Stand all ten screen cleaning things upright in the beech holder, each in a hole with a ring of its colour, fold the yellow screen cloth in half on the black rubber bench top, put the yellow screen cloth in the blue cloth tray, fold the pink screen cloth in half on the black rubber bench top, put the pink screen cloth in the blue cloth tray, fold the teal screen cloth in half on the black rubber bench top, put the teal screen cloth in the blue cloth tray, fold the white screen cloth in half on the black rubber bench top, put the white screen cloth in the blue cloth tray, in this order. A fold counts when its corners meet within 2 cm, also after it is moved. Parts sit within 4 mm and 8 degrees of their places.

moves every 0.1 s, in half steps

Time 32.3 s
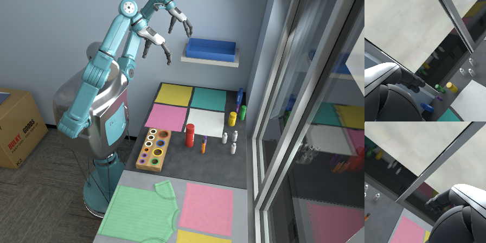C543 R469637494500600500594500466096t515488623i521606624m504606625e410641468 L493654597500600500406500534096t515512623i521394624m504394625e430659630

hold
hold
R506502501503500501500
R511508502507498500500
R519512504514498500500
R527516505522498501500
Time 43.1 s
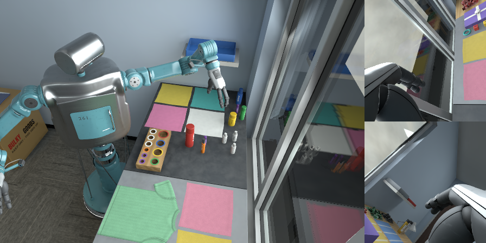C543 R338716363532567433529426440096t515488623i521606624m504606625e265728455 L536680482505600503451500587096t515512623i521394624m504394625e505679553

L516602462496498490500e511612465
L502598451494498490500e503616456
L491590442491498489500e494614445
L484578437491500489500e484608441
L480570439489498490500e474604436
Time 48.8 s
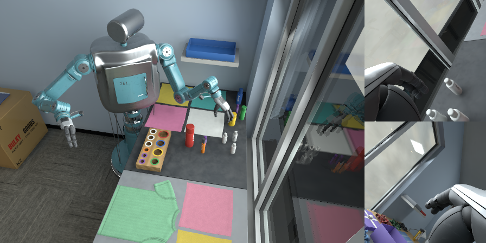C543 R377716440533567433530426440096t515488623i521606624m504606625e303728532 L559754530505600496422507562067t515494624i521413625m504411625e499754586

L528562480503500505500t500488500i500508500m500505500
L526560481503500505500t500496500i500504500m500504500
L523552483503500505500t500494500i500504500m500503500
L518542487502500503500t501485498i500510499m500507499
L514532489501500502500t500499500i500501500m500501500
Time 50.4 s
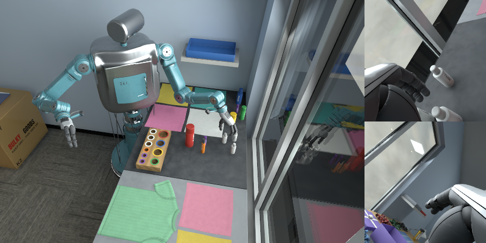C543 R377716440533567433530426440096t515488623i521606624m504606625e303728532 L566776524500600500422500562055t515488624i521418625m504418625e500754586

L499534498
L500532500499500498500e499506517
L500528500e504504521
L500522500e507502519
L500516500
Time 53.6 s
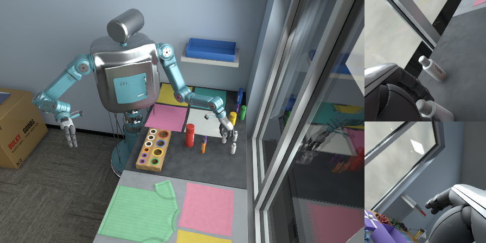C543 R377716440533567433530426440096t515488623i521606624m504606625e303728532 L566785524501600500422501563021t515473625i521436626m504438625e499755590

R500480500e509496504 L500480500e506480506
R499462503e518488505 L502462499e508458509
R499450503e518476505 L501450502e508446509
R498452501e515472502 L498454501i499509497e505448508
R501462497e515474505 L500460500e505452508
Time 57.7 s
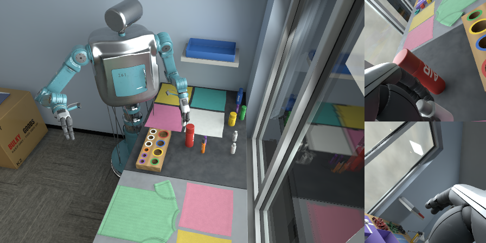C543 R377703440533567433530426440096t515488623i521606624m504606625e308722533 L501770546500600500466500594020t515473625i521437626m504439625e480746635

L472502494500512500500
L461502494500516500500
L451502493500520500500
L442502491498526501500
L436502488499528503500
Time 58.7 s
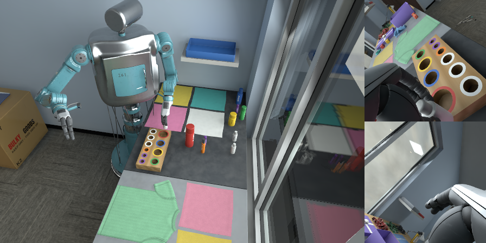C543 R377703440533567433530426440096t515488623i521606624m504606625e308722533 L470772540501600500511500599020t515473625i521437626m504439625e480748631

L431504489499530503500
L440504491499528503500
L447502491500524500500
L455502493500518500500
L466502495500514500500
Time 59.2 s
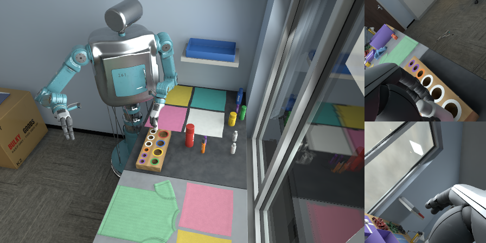C543 R377703440533567433530426440096t515488623i521606624m504606625e308722533 L456773537500600500532500595020t515473625i521437626m504439625e479749625

L477500498501510502500
L487500499501506502500
L493500497
hold
hold
hold
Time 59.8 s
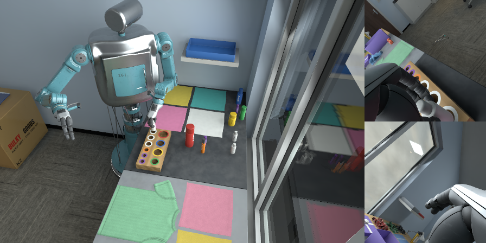C543 R377703440533567433530426440096t515488623i521606624m504606625e308722533 L454773537500600501536500593020t515473625i521437626m504439625e479749624

L500500500498500501500
L500504496495500503500
L500506493495500503500
L500506493497500502500
L500506496
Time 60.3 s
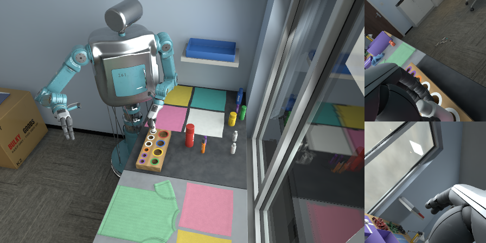C543 R377703440533567433530426440096t515488623i521606624m504606625e308722533 L454774535498600498536503593020t515473625i521437626m504439625e479749625

L499510498
L500512500
L500512500
L500512500e492498505
L500512500
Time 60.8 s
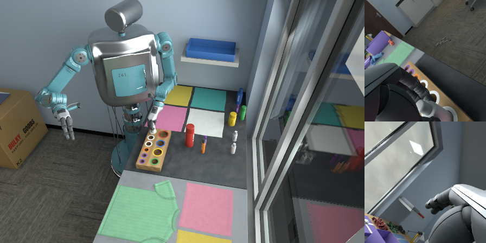C543 R377703440533567433530426440096t515488623i521606624m504606625e308722533 L453777535498600498536503593020t515473625i521437626m504439625e478749625

L500512500
L500512500
L500510500
L500510500
L500512500
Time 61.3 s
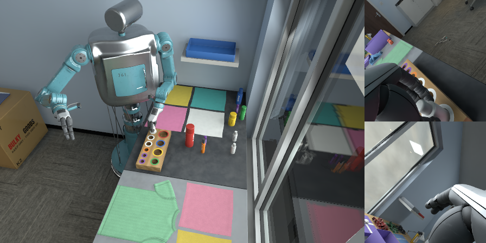C543 R377703440533567433530426440096t515488623i521606624m504606625e308722533 L453780535498600498536503593020t515473625i521437626m504439625e478749626

L500512500
L500512500
L500512500
L500512500
L500500500
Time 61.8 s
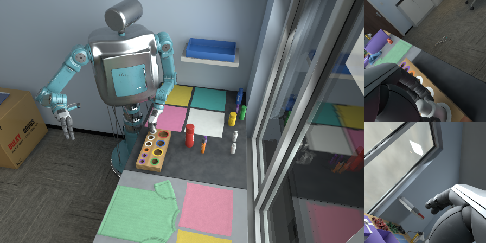C543 R377703441533567433530426440096t515488623i521606624m504606625e308722533 L453782535498600497536503593020t514473625i521437626m504439625e478749627

hold
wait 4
Lt503487497
Lt501494499i500506499m500501500
Lt500501500i500499500m500499500
hold
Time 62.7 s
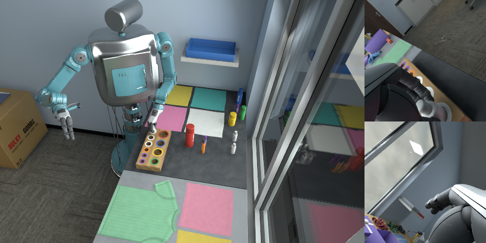C543 R377703440533567433530426440096t515488623i521606624m504606625e308722533 L453782535498600498536503593022t514475625i521436626m504438625e478749627

Lt500502500i500498500m500498500
Lt500502500i500498500m500498500
Lt500503500i500497500m500496500
Lt500507500i500491500m500490500
Lt501508500i500489500m500488500
Lt501505500
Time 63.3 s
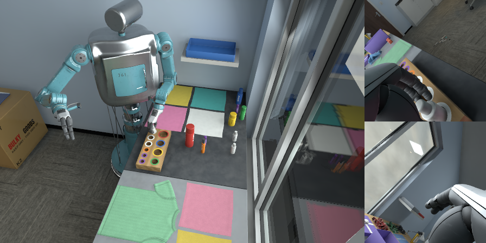C543 R377703440533567433530426440096t515488623i521606624m504606625e308722533 L453782535498600498536503593041t515482625i521426626m504427625e478749627

hold
hold
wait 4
L500496500t500501500m500499500
L500490500
L500480500
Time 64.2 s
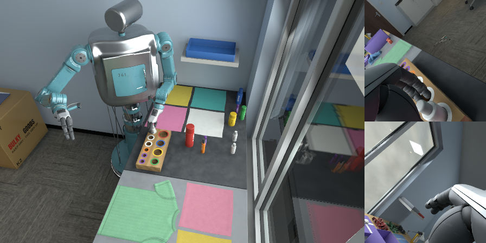C543 R377703440533567433530426440096t515488623i521606624m504606625e308722533 L453782535498600498536503593045t515483625i521423626m504423625e478749627

L499470498
L502460496
L505456492500498500500
L515458479502492499500e519502462
L527462464502484499500e525502449
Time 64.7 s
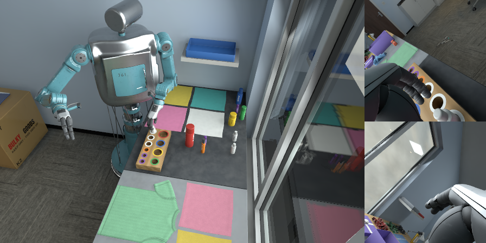C543 R377703441533567433530426440096t515488623i521606624m504606625e308722533 L455771533498600498533503594046t515484625i521423626m504423625e480749621

L542472450502478499500e520502442
L551482439502472499500e526498436
L556484431503470498500e524494433
L559486429503470498500e528488432
L563486434502470499500e533486439
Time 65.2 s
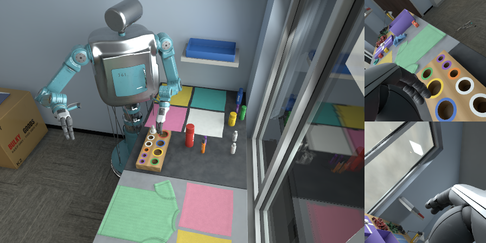C543 R377703440533567433530426440096t515488623i521606624m504606625e308722533 L467766519499600500513500599046t515484625i521423626m504423625e487748605

L566488439500470500500e525486449
L570488446500472500500
L575490450500472500500
L576492452499472498500
L576490452499472498500
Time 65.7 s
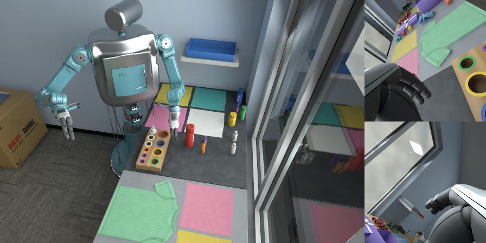C543 R377703440533567433530426440096t515488623i521606624m504606625e308722534 L488763504499600500484499599046t515484625i521423626m504423625e492744593

L577490454499474498500
L578490455500474500500
L580494469500476500500
L583496485499476498500
L588498504499478498500
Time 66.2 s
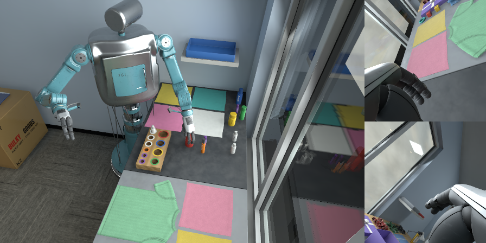C543 R377703440533567433530426440096t515488623i521606624m504606625e308722534 L509761495499600500461499592046t515484625i521423626m504423625e496740584

L588498515499480498500
L588500520500480500500
L588502520500480500500
L590500519499480498500
L589500522499480498500
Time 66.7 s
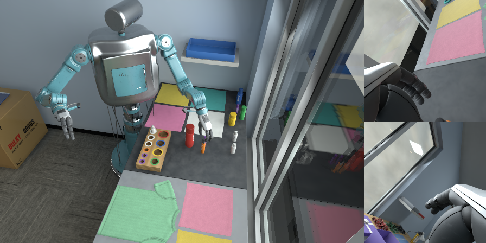C543 R377703440533567433530426440096t515488623i521606624m504606625e308722534 L532761500499600500445500584046t515484625i521423626m504423625e503737587

L587502525500480500500
L585506529500482500500
L579512535500484500500
L576516542502486499500
L577518546502488499500
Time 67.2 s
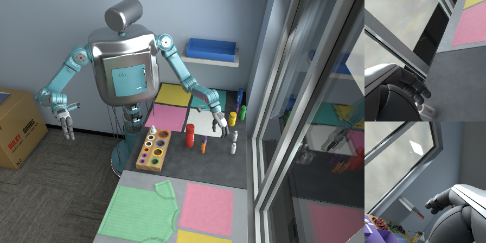C543 R377703440533567433530426440096t515488623i521606624m504606625e308722534 L552763508499600500434499575046t515484625i521423626m504423625e510735591

L578518548499488498500
L578518548499488498500
L575520547500488500500
L574520546500488500500
L570522543500488500500
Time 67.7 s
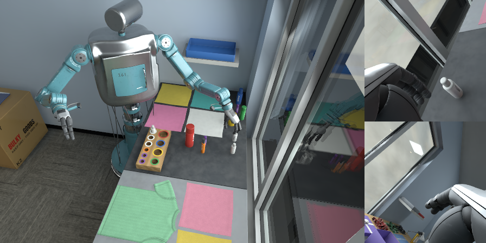C543 R377703440533567433530426440096t515488623i521606624m504606625e308722534 L571768521499600500426499567046t515484625i521423626m504423625e516733598

L555532534500492500500
L536542522500494500500
L519550512
L508552505501498497500
L500546500
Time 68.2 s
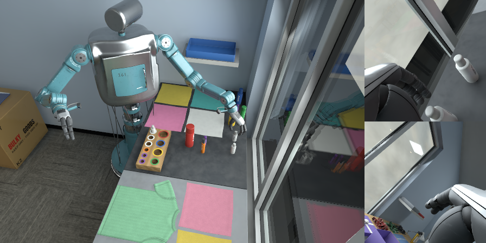C543 R377703440533567433530426440096t515488623i521606624m504606625e308722534 L582778528499600500422499563046t515484625i521423626m504423625e517732598

L499536498
L500524500
L500514500
hold
L500502500
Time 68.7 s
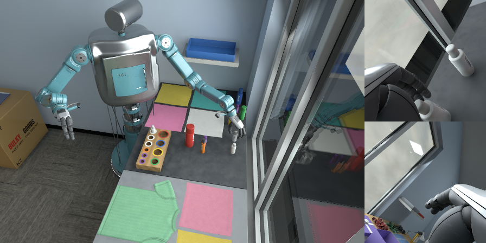C543 R377703440533567433530426440096t515488623i521606624m504606625e308722533 L582785528500600500422500562046t515484625i521423626m504423625e515733598

hold
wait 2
Lt500494500i500507500m500505500
hold
Lt500494500i500507500m500505500
Lt500494500i500508500m500505500
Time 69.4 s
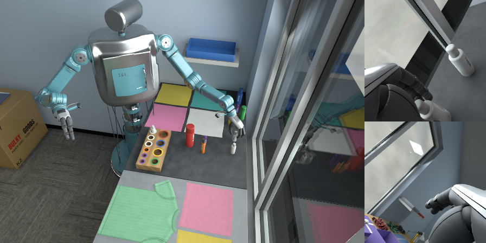C543 R377703440533567433530426440096t515488623i521606624m504606625e308722534 L582785528500600500422500562035t515479625i521429626m504428625e515733598

Lt500494500i500508500m500505500
Li500508500m500505500
Lt500494499i500508499m500506499
Lt500499499i500503499m500506500
Lm500505500
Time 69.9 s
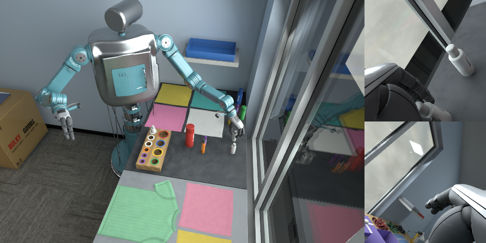C543 R377703440533567433530426440096t515488623i521606624m504606625e308722534 L582785528500600500422500562022t515474625i522438626m504435625e515733598

Lm500505500
Lt501493499i499505499m500500499
Lt501488498i499508498m500500499
Lt501487498
Lt500489498m501502499
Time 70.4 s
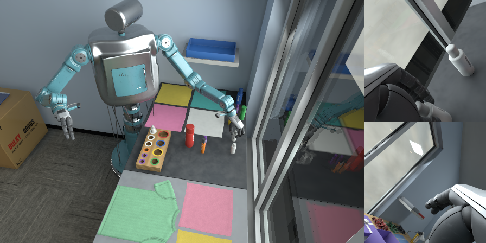C543 R377703440533567433530426440096t515488623i521606624m504606625e308722534 L582785528500600500422500562021t515473625i521438626m504436625e515733598

Li500508498
Lm500503499
hold
Lt501489497i499508497
hold
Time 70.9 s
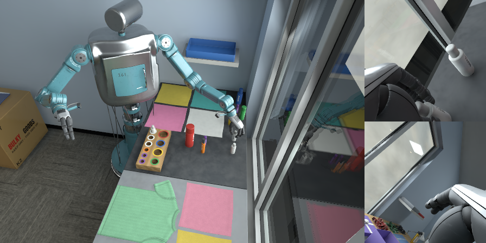C543 R377703440533567433530426440096t515488623i521606624m504606625e308722534 L582785528500600500422500562020t514473625i522439626m504436625e515733598

Lt502488497i499509497m501504498
L500496500
L500492500
L500486500
L500480500t502487497
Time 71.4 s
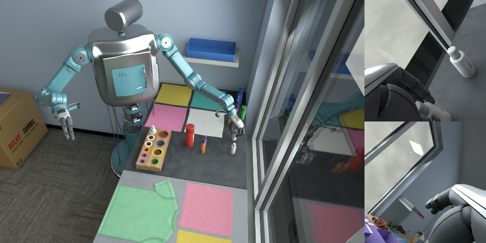C543 R377703440533567433530426440096t515488623i521606624m504606625e308722534 L582783528500600500422500562020t515473624i522439626m504436625e516733598

L500472500
L500468500
L500470500i499510497m500504499
L500476500t502486496
L500484500
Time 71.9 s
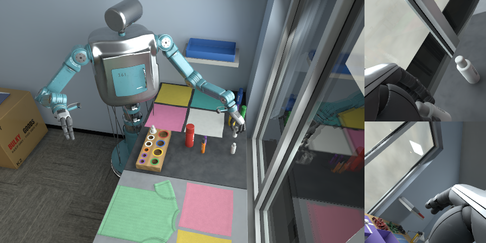C543 R377703440533567433530426440096t515488623i521606624m504606625e308722534 L582777528500600500422500562020t515473624i522439626m504436625e517732599

L500488500
hold
hold
hold
L496498498
L492494495500502500500
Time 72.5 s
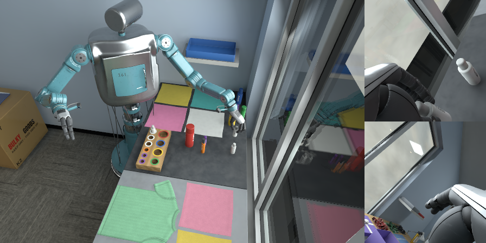C543 R377703440533567433530426440096t515488623i521606624m504606625e308722534 L582775528500600500422500563020t515473624i522439626m504436625e517732599

L486488490
L480480484500502500500
L473472479500504500500
L465466475500506500500
L458460467500506500500
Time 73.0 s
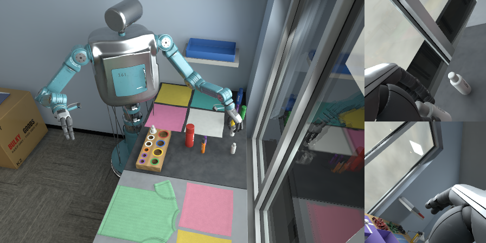C543 R377703440533567433530426440096t515488623i521606624m504606625e308722533 L576769523500600500424500565020t515473624i522439626m504436625e516732598

L452458462500508500500
L445460454501510502500
L439466449501510502500
L435476442500510500500
L433484438498510501500
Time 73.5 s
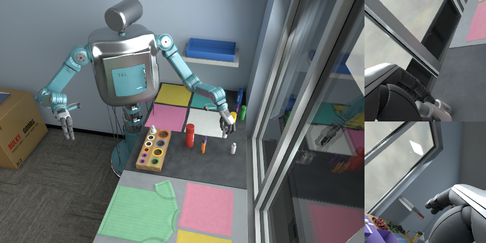C543 R377703440533567433530426440096t515488623i521606624m504606625e308722533 L560760509500600500430500572020t515473624i522439626m504436625e513732590

L433488438498512501500
L433488438500512500500
L431488440500512500500
L430490442500512500500
L426494454500514500500
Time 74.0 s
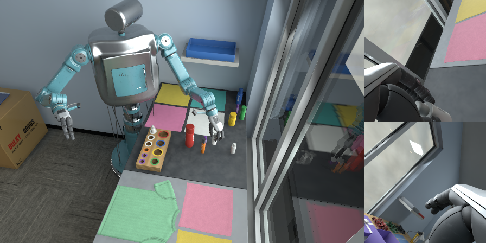C543 R377703440533567433530426440096t515488623i521606624m504606625e308722533 L542757493500600500438500579020t515473624i522439626m504436625e507731579

L420496468500514500500
L413500482498516501500
L410504493498516501500
L409506498500518500500
L408506501501518502500e477518508
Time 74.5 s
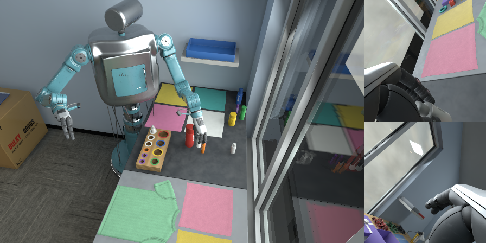C543 R377703440533567433530426440096t515488623i521606624m504606625e308722533 L519757489500600500451500587020t515473624i522439626m504436625e499735577

L409508506501516502500e491512513
L409510510500516500500e494512516
L413514520500516500500
L417516529501514502500
L419518537501512502500e483522532
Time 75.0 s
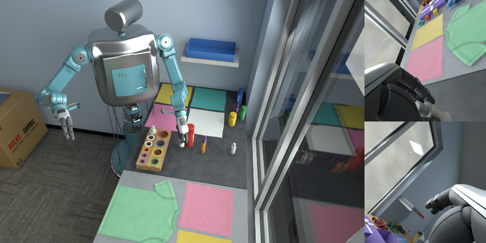C543 R377703440533567433530426440096t515488623i521606624m504606625e308722533 L498760492500600500462500593020t515473624i522439626m504436625e495739582

L422520542500512500500e493518538
L423522546500512500500e496516538
L423522546501512502500e487518536
L423522546501512502500e480520536
L422520549500510500500
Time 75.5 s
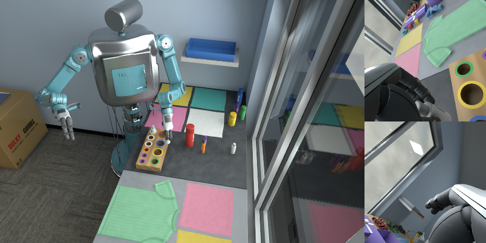C543 R377704440533567433530426440096t515488623i521606624m504606625e308722533 L475766504500600500473500596020t515473624i522439626m504436625e491744591

L423516551500506500500
L426512552498504501500e492508529
L431510551e497506525
L438510548e486508526
L447510543
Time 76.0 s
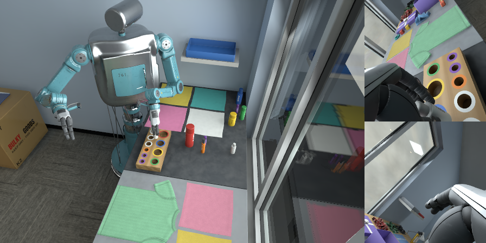C543 R377703440533567433530426440096t515488623i521606624m504606625e308722533 L458769516500600499476501597020t515473624i522439626m504436625e486748600

L456510535
L468512525
L477512517
L488512507
L497512502t501487497m500505498
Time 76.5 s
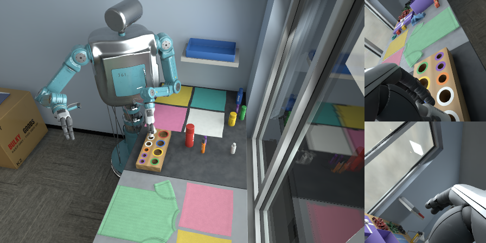C543 R377703440533567433530426440096t515488623i521606624m504606625e308722533 L450772522500600499476501597018t516472624i522441625m504436625e482749604

L500508500
hold
hold
hold
L500502500497500499500
L499504498
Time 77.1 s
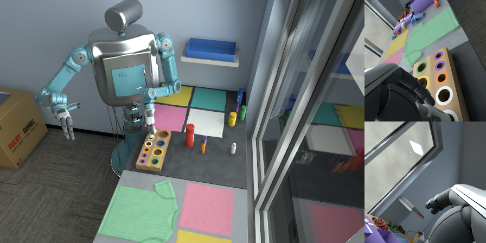C543 R377703440533567433530426440096t515488623i521606624m504606625e308722533 L450773522500600498476502597018t516472624i522441625m504436625e482749605

L499506498499500498500
L499508498499500498500
L500508500
L500510500
L500512500
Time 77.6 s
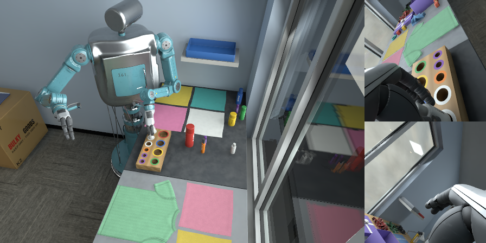C543 R377703440533567433530426440096t515488623i521606624m504606625e308722533 L450776521501600497476503597018t516472624i522441625m504436625e482749605

L500512500
L500512500
L500510500t500488497i499507498m500506498
L500510500
L500512500
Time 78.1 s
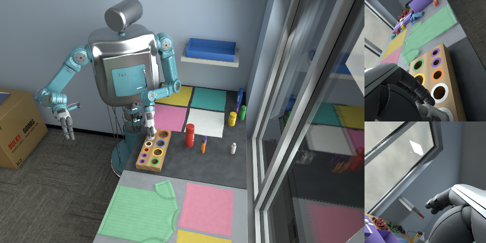C543 R377703440533567433530426440096t515488623i521606624m504606625e308722533 L450778521501600497476503597018t516472624i521441626m503436625e482749606

L500512500
L500512500
L500510500
L501510502
L500510500
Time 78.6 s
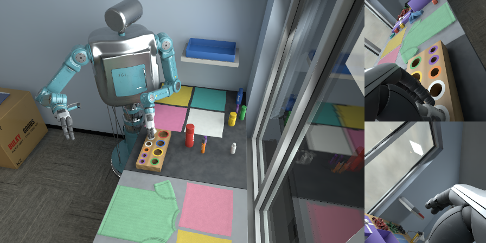C543 R377703440533567433530426440096t515488623i521606624m504606625e308722533 L450782522501600497476503597018t516472624i521441626m503436625e482749607

L500512500
L500512500
L501512502
L501498502
Lt499488497
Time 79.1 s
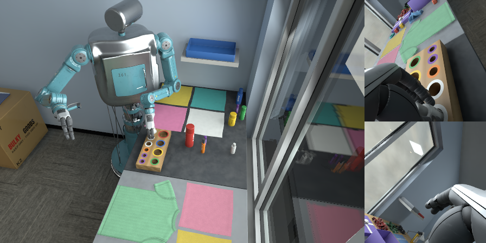C543 R377703441533567433530426440096t515488623i521606624m504606625e308722534 L450782522501600497476503597018t516472624i521441626m503436625e482749608

L502500499
hold
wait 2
Lt499494499i500503499m501503499
Lt500499500i500500501m500501500
Lt500501500i500499500m500499500
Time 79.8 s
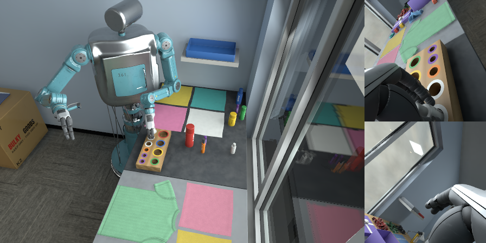C543 R377703440533567433530426440096t515488623i521606624m504606625e308722533 L450782521501600497476503597020t515473625i522440626m504436625e482749608

Lt500501500i500498500m500498500
Lt500502499i500498499m500497499
Lt500502500i500497500m500497500
Lt500508500i500487500m500492500
Lt500508500
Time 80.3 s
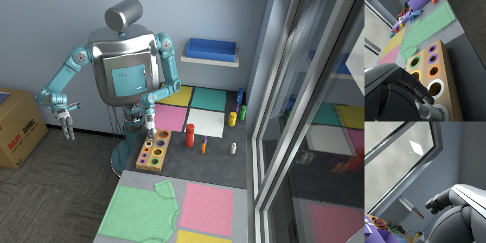C543 R377703440533567433530426440096t515488623i521606624m504606625e308722533 L450782521501600497476503597028t515477624i522436626m503432625e482749608

Lt500505500
Lt500501500
Lt500499500
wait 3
L500496500t500503500i500497500m501496500
L500490500
